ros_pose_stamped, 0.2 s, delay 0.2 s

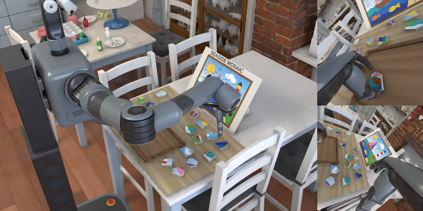R 521 -363 1016, 0 0 -100, 62 78 0, 96, tips 17 -13 122, 29 106 123, 6 107 125, -18 107 121. L 347 44 780, -1 1 -100, -77 -64 0, 34, tips 16 -11 123, 27 -80 125, 6 -44 73, -13 -40 65. Base. Camera -150 -1223 1903, 35 73 -59, 88 -47 -6
right_pose: {position: {x: 0.5215, y: -0.3635, z: 1.0160}, orientation: {x: -0.328, y: -0.945, z: -0.001, w: 0.002}}
right_gripper: {position: 0.0960}
right_thumb: {thumb_x: 0.0170, thumb_y: -0.0127, thumb_z: 0.1219}
right_index: {index_x: 0.0291, index_y: 0.1060, index_z: 0.1235}
right_middle: {middle_x: 0.0056, middle_y: 0.1070, middle_z: 0.1246}
right_ring: {ring_x: -0.0180, ring_y: 0.1069, ring_z: 0.1211}
left_pose: {position: {x: 0.3471, y: 0.0441, z: 0.7805}, orientation: {x: -0.905, y: 0.425, z: 0.003, w: 0.001}}
left_gripper: {position: 0.0340}
left_thumb: {thumb_x: 0.0164, thumb_y: -0.0114, thumb_z: 0.1235}
left_index: {index_x: 0.0266, index_y: -0.0800, index_z: 0.1248}
left_middle: {middle_x: 0.0056, middle_y: -0.0438, middle_z: 0.0733}
left_ring: {ring_x: -0.0131, ring_y: -0.0401, ring_z: 0.0653}
base: {forward: 0.0000, left: 0.0000, turn_left: 0.000}

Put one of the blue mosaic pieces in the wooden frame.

right_pose: {position: {x: 0.5217, y: -0.3634, z: 1.0157}, orientation: {x: -0.328, y: -0.945, z: -0.001, w: 0.002}}
right_thumb: {thumb_x: 0.0168, thumb_y: -0.0127, thumb_z: 0.1219}
right_ring: {ring_x: -0.0180, ring_y: 0.1068, ring_z: 0.1211}
left_pose: {position: {x: 0.4139, y: 0.0199, z: 0.8017}, orientation: {x: -0.889, y: 0.458, z: 0.003, w: 0.002}}
left_gripper: {position: 0.0339}
left_thumb: {thumb_x: 0.0164, thumb_y: -0.0111, thumb_z: 0.1234}
left_index: {index_x: 0.0264, index_y: -0.0803, index_z: 0.1248}
left_middle: {middle_x: 0.0056, middle_y: -0.0438, middle_z: 0.0743}
left_ring: {ring_x: -0.0131, ring_y: -0.0401, ring_z: 0.0663}
